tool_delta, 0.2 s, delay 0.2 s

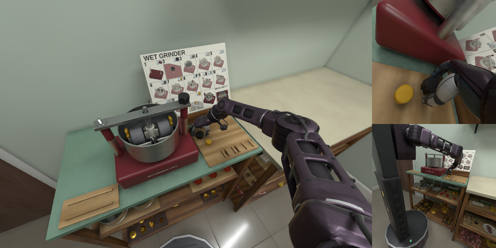R 68 549 458, 0 100 0, -99 0 12, 50, tips 12 8 105, 20 71 105, 5 71 105, -9 33 55, -18 33 50. Base. Head -8 46. Camera 1395, 0 72 69, 100 0 0

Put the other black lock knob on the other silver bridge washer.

R500500500500500500469t500514499i500489500m500489500r500500500l500500500 B500500500
